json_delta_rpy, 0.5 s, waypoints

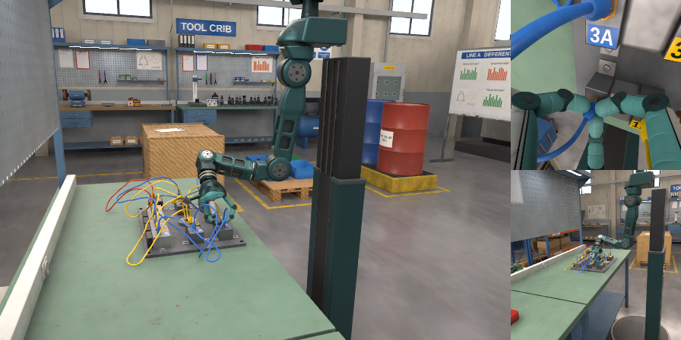R 347 93 911, -27 31 -91, -36 -91 -20, 10, tips 0 -16 136, 7 4 134, -13 8 137. Base. Camera 568 1319 1414, -25 -94 -24, -97 26 2

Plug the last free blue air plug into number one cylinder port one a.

{"arm": {"position": {"x": -0.1, "y": 0.9, "z": 1.4}, "rotation": {"roll": -8.6, "pitch": -7.5, "yaw": 0.5}, "grip": 0.08, "thumb": {"thumb_x": 0.0, "thumb_y": -0.4, "thumb_z": -0.3}, "index": {"index_x": 1.1, "index_y": 0.5, "index_z": 0.1}, "middle": {"middle_x": -1.4, "middle_y": 0.2, "middle_z": -0.5}}}
